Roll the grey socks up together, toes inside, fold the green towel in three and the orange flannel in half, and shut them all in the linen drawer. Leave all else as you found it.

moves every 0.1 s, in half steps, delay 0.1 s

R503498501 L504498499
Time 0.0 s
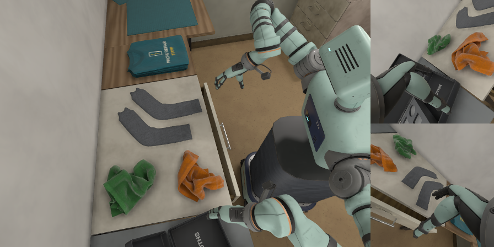C559 R537653380500600500400500505081t513490603i518589604m503590605e574619452 L523665264500600500600500495081t513510603i518411604m503410605e603627213

hold
R501500502e500498500 Le492514494
Re502494499 L506500498e489518493
Re502488499 Le489520491
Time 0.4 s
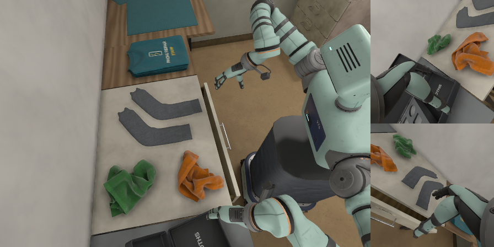C559 R537653380500600500400500505081t513490603i518589604m503590605e574619452 L523665264500600500600500495081t513510603i518411604m503410605e602628213

Re502488499 Le487518493
R502500499e504482501 Le490512495
Re506482500 Le490510495
Re506478500 Le493504498
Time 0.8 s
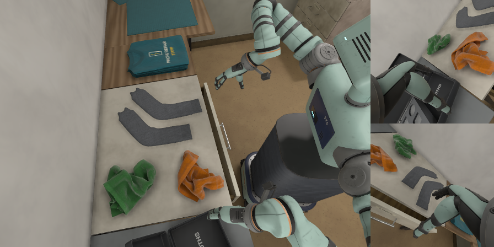C559 R537654380500600500400500505081t513490603i518589604m503590605e576615452 L524666263500600500600500495081t513510603i518411604m503410605e601630211

Re506480500 Le493502498
Re504482501 Le494502500
Re504484501 Le498502501
R503498501e504484499 L501498502e499500503
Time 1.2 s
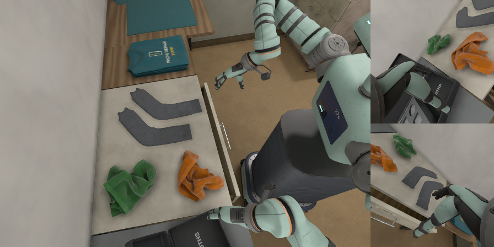C559 R537654380500600500400500505081t513490603i518589604m503590605e577610452 L524666263500600500600500495081t513510603i518411604m503410605e601629211

R503496501e506480498 Le499496504
Re506478498 L504496501e501494504
R503498503e506482498 Le501496504
Re504488499 Le499498504
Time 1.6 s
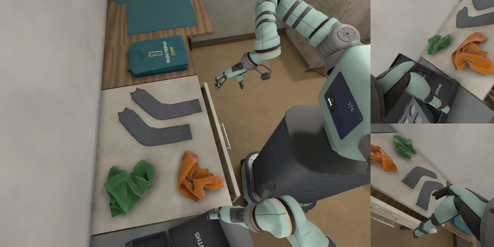C559 R537654380500600500400500505081t513490603i518589604m503590605e579605452 L524666263500600500600500495081t513510603i518411604m503410605e601628211

Re502492499 L501496502e499498504
R503496501
hold
hold
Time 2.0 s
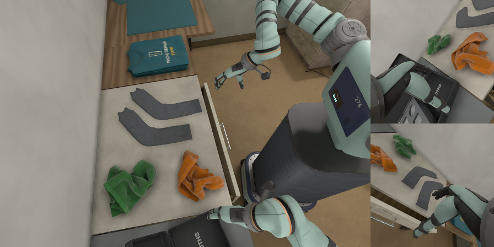C559 R537654380500600500400500505081t513490603i518589604m503590605e579603452 L524666264501600500600500495081t513510603i518411604m503410605e602627212

hold
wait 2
R503496501 Li499500500m500504500
Li498500500m500524497
Li496500500m501545480
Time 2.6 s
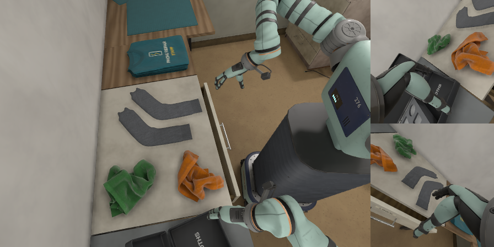C559 R537653380500600500400500505081t513490603i518589604m503590605e579603452 L524666264500600500600500495081t513510603i518411604m503411605e602627212

Li496500500m501546466
Lm501529461
Lm500510476
Lm501503489
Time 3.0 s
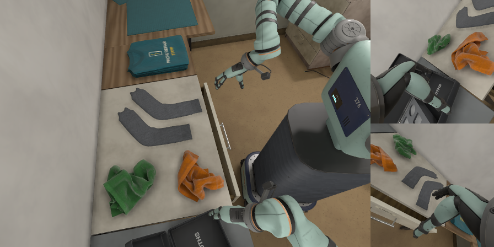C559 R537653380500600500400500505081t513490603i518589604m503590605e579603452 L524666263500600500600500495062t513510603i514412604m504461575e602627212

Lm501501496
hold
Ri499500500m500496500
Ri498500500m500476497
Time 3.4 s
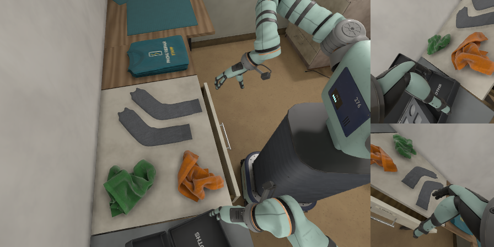C559 R537653380500600500400500505081t513490603i518589604m503590605e579603452 L524666263500600500600500495060t513511603i513412604m505463563e602627212

Ri496500500m501455480
Ri496500500m501454466
Rm501471461
Rm501489475
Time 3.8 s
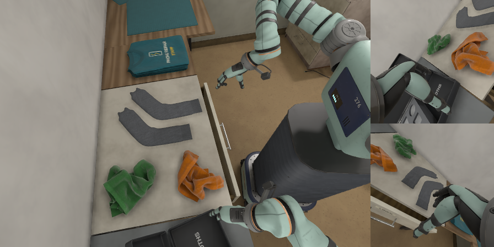C559 R537653380500600500400500505066t513490603i515589604m504548589e579603452 L524666263500600500600500495060t513511603i513412604m506463562e602627212

hold
Rm500499496
Lt500498501i500502501
Rm500500499 L504498513501500502500t500495501i500505501
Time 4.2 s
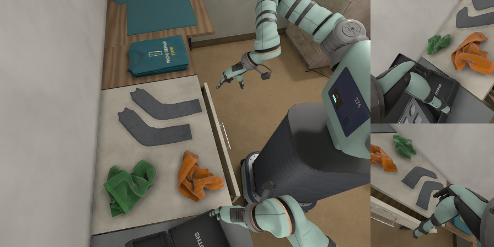C559 R537653380500600500400500505060t513490603i513588604m505537564e579603452 L524666263500600500600500495060t513511603i513412604m506463562e602627212

L507500529
L511504553499498504500t500495501i500506500
L515508575501498508500i500505500
L517514593501498510500t500497500i500505500
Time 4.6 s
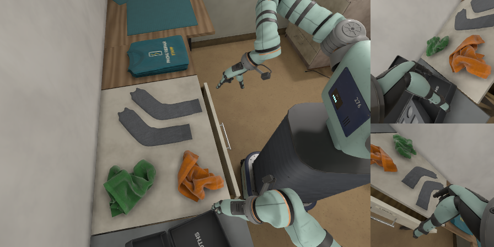C559 R537653380500600500400500505060t513489603i513588604m505537563e579603452 L525667270499600500600501496053t513506604i513418605m506463562e598630213

L519516607499496511500t500497500i500505500
L523518612500496513500i500505500
L525520612502498512500i500505500
L532528601500498515500t500499499i500505500e451570578
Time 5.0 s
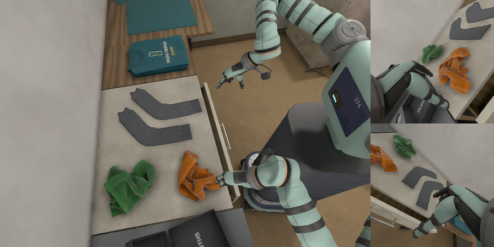C559 R537653380500600500400500505060t513489603i513588604m505537563e579603452 L528671292490600500600510498045t513502605i513425605m506463562e585641223

L539536590499498517500t500497500i500505500
L548544579500498521500t500496500i500505500
L554554571502496525500t500496500i500505500
L554558565502496527500t500496500i500505500
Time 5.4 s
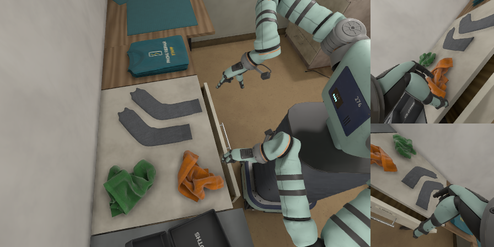C559 R537653380500600500400500505060t513489603i513588604m505537563e579603452 L536679313477597499597523500040t513499605i513431605m506463562e578658240

L554562558500498527500t500496500i500505500e521564554
L549568547499498530500i500505500e520546544
L540572540500498532500t500497500i500505500e520536536
L530578528500500534500t500496500i500505500e515528529
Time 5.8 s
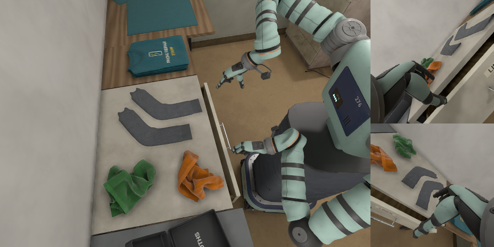C559 R537653380500600500400500505060t513489603i513588604m505537563e579603452 L546694326457590498590543502032t513495605i513436605m506463562e583673253

L520580517500500534500t500496500i500505500e512524525
L511582507500500532500t500496500i500505500e512522525
L501580504499502530500t500495500i500505500e513520527
L489570499500502525500t500495500i500505500
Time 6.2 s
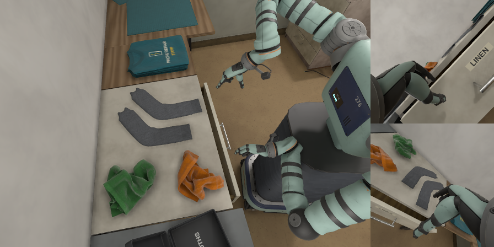C559 R537653380500600500400500505060t513489603i513588604m505537563e579603452 L550712330435576498576565503025t513491605i513442605m506464562e586679259

L480560496500500521500t500495500i500505500e517516520
L470546493500500513500t500495500i500505500e509510516
L464534493500500506500t500494500i500505500
L460520492t499494500i500505500
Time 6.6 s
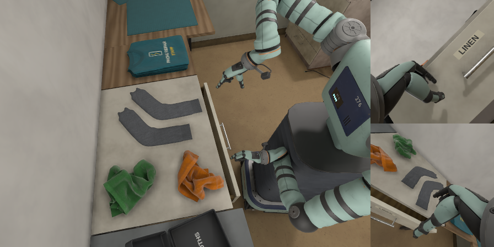C559 R537653380500600500400500505060t513489603i513588604m505537563e579603452 L545726330424565498565576502017t513485605i513448606m506464562e589683264

L460510492t499494500i500506500e492496502
L457506491t500494500i500502501
L457504491t500494500i500501501
L462502491t500494500
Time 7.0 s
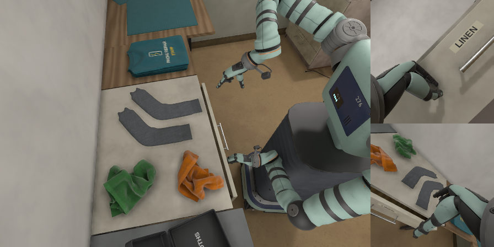C559 R537653381500600500400500505060t513489603i513588604m505537563e579603452 L537729329423564498564577502005t513479605i514459604m506464562e588682266

L468502493t500493500
L475500495t500493500
L484498497t500493499
L493496498t500493499
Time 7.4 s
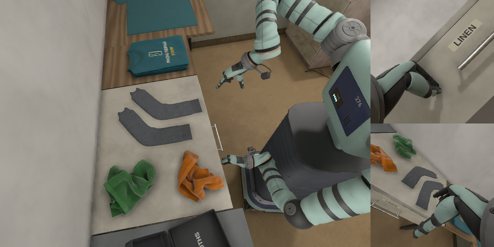C559 R537653380500600500400500505060t513489603i513588604m505537563e579603452 L530730327423564498564577502000t513472605i515462604m506464562e585681266

L497496499t500492499
hold
Lt501494498i500501500
Lt501495498i500501500m500500498
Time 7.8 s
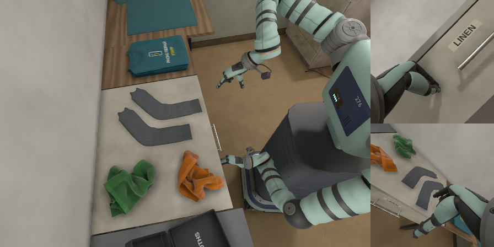C559 R537653380500600500400500505060t513489603i513588604m505537563e579603452 L529730327423564498564577502000t512469605i515461604m506464562e585680266

Li499500500
Li500499500
L506490500t500500499i499494501
L515484501499500498500t500510500i498482503m500500501
L527476506501500496500t500518500i498475502m500500502
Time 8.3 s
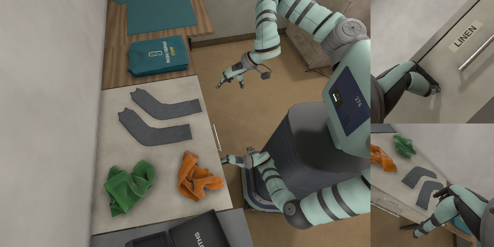C559 R537653380500600500400500505060t513489603i513588604m505537563e579603452 L530729327423564498564577502000t512470605i514460605m506464561e585680266

L538466509500500494500t501518500i499475500
L545456511499500492500e503496484
L547448515500502487500
L538440515500504481500t500501500i500498500
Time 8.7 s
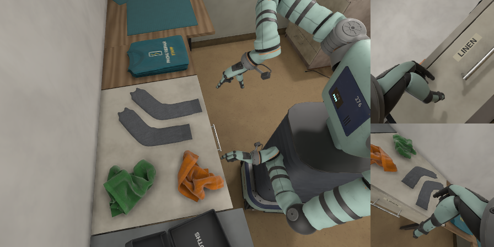C559 R537653380500600500400500505060t513489603i513588604m505537563e579603452 L538722330428569498569572501026t513487605i513434606m506464562e586680263

L530434514500504475500
L521430512499504471500e486486488
L515428514500506468500e482484495
L515428514500508466500e487490500
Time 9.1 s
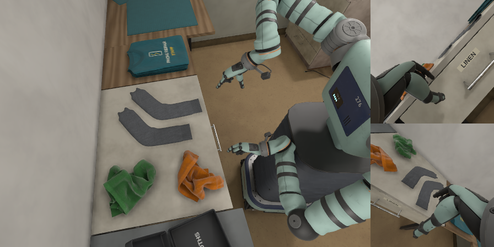C559 R537653380500600500400500505060t513489603i513588604m505537563e579603452 L545708333444583500583556499027t513488605i513434606m506464562e585678259

L515428514498508467500e492498509
L519430515498508467500e498506521
L521434514498508467500e505514534
L521442514497508470500e510522545
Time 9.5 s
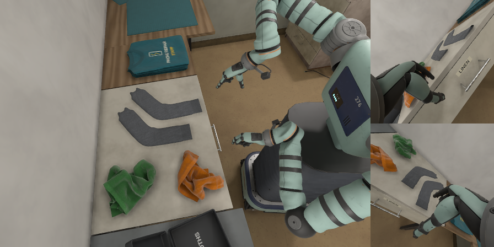C559 R537653380500600500400500505060t513489603i513588604m505537563e579603452 L549693337467594502594533493027t513488605i513434606m506464562e583677260

L520452510498506473500e516526551
L515464508498504482500
L510478505498504488500
L506488500
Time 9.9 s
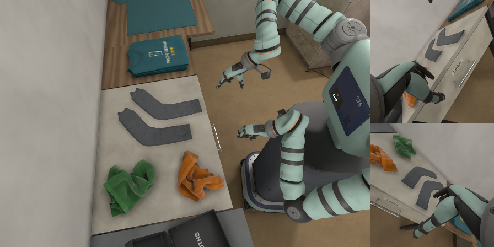C559 R537653381500600500400500505060t513489603i513588604m505537563e579603452 L553684339484599502598516488027t513488605i513434606m506464562e587683271

L504494499
hold
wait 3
L504496499
L504494499
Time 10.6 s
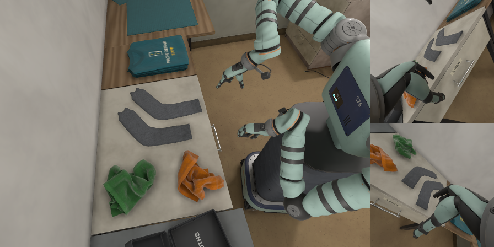C559 R537653380500600500400500505060t513489603i513588604m505537563e579603452 L553683339486599502598514487027t513488605i513434606m506464562e588684273

hold
hold
hold
Le482488491
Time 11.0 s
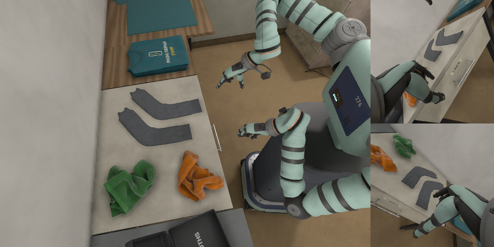C559 R537653380500600500400500505060t513489603i513588604m505537563e579603452 L553683339486599502598514487027t513488605i513434606m506464562e588684273

Le452462475
L502498499e428436464
L502496499e420418465
Le421406470
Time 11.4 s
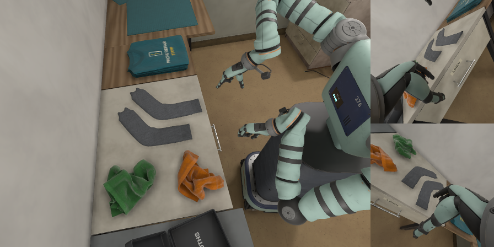C559 R537653380500600500400500505060t513489603i513588604m505537563e579603452 L553683339485599502598515487027t513488605i513434606m506464562e579677269

L504496499e424394478
Le429386487
Le439382499
L502496499e448380508
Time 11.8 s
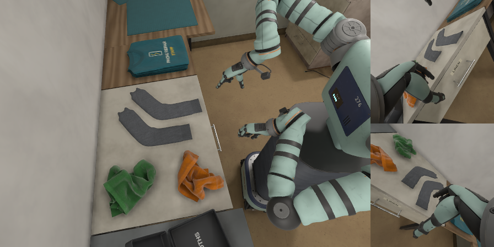C559 R537653380500600500400500505060t513489603i513588604m505537563e579603452 L553683339485599502598515488027t513488605i513434606m506464562e563654265

Le468410510
L502496499
hold
hold
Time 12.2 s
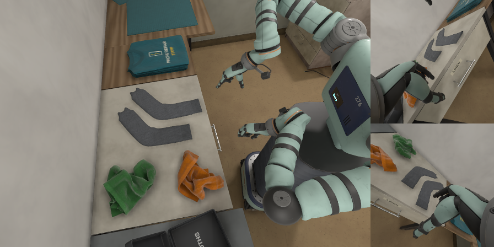C559 R537653381500600500400500505060t513489603i513588604m505537563e579603452 L553683339485599502598515488027t513488605i513434606m506464562e556636266

B502498501
B508493504
B516486509
B525479513
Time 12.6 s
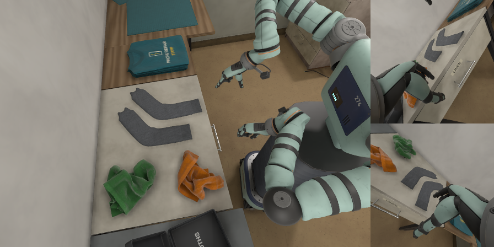C559 R535653381500600500400500504060t513489603i513588604m505537563e577603453 L552683340485599502598515488027t513488605i513434606m506464562e555637267

B533473517
B539467520
B544463523
B547461525
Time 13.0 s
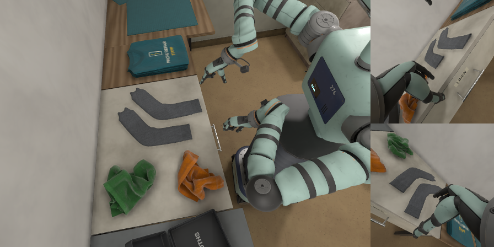C559 R517653389500600500400500498060t513489603i513588604m505537563e559603461 L536683348486599501599514494027t513488605i513434606m506464562e545637275

B549459526
B550459526
B549460525
B545462524
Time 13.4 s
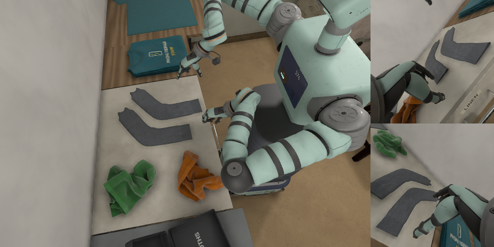C559 R493653397500600500400500490060t513489603i513588604m505537563e528603472 L515683359486599499599514502027t513488605i513434606m506464562e530637285

B541466522
B535471518
B528477514
B519483511
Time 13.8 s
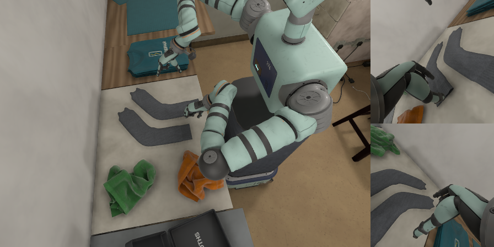C559 R473654403501600500401501484060t513489603i513588604m505537563e502603480 L497683366486599498599514508027t513488605i513434606m506464562e516637294

B511490506
hold
hold
hold
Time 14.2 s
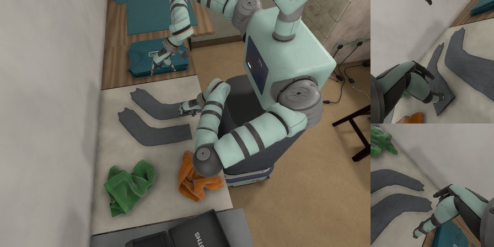C559 R468653404500600500402500483060t513489603i513588604m505537563e494603482 L493683367486599498599514509027t513488605i513434606m506464562e512637296

hold
hold
hold
hold
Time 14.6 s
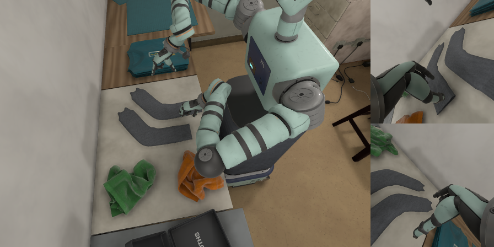C559 R468653403500600500402500483060t513489603i513588604m505537563e494603482 L493683367486599498599514509027t513488605i513434606m506464562e512637296

hold
hold
R503498497499500498500
R504502492494502495500
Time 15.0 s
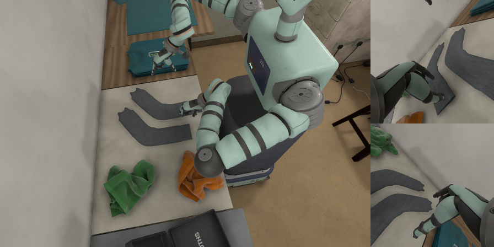C559 R468653403500600500402500483060t513489603i513588604m505537563e494603482 L493683367486599498598515509027t513488605i513434606m506464562e512637296

R507508483486506490500e496508495
R510514472480510483500e494508494
R513518462474514477500e492512494
R519520454465518469500e493518490
